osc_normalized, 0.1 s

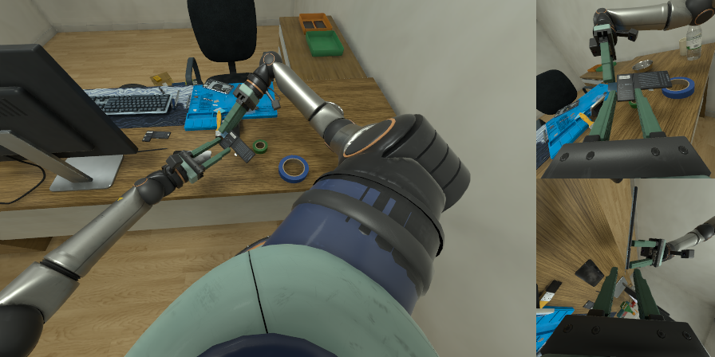R 455 -278 183, 9 84 -54, -21 55 81, 29. L 430 -235 164, -1 -99 -14, -96 5 -28, 33. Camera 84 -51 598, 33 -38 -86, -76 -65 0

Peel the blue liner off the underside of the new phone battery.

[-0.002, 0.001, -0.003, 0.000, 0.000, 0.000, 0.29, 0.000, 0.000, 0.000, 0.000, 0.000, 0.000, 1.00]
